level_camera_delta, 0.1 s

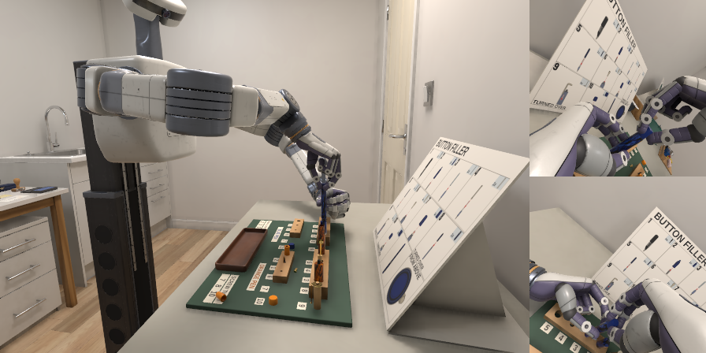R 146 170 763, 0 100 1, 99 0 -16, 1, tips 14 37 123, 25 55 125, 7 52 124, -10 43 56, -22 42 51. L 150 222 769, -59 0 -81, -81 -1 59, 9, tips 16 -36 124, 25 -59 125, 6 -60 125, -10 -43 56, -22 -42 51. Base. Camera 1121, -1 18 98, 100 3 0

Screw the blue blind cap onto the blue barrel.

R501500501500547501499t506518493i497489496m499490495r500499500l500500500 L501501501500500500491t502480492i498510496m499511495r500500500l500500500 B500500500
